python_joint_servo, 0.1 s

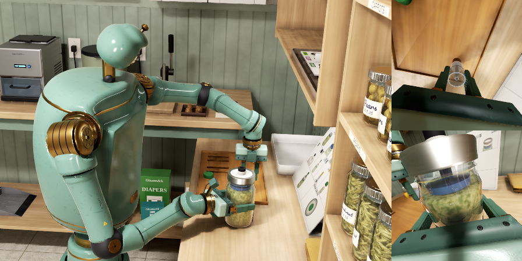R joints 23 5 -56 95 -26 -25 -127, 489 128 79, 75 65 -10, 66 -75 0, 98. L joints 76 57 -78 102 110 -103 -2, 481 311 77, 0 -1 -100, 98 21 0, 33. Torso joints 303. Base. Camera 710 -1368 901, -23 90 -36, 96 26 3
right.servo_j([0.407, 0.091, -0.974, 1.662, -0.445, -0.441, -2.216])
right.gripper.move(0.098)
left.servo_j([1.333, 1.003, -1.364, 1.774, 1.912, -1.796, -0.038])
left.gripper.move(0.033)
torso.move(0.303)
base.move(0.000, 0.000, 0.000)

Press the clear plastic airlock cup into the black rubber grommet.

right.servo_j([0.407, 0.091, -0.975, 1.663, -0.445, -0.442, -2.217])
right.gripper.move(0.088)
left.servo_j([1.332, 1.004, -1.364, 1.776, 1.910, -1.795, -0.038])
left.gripper.move(0.023)
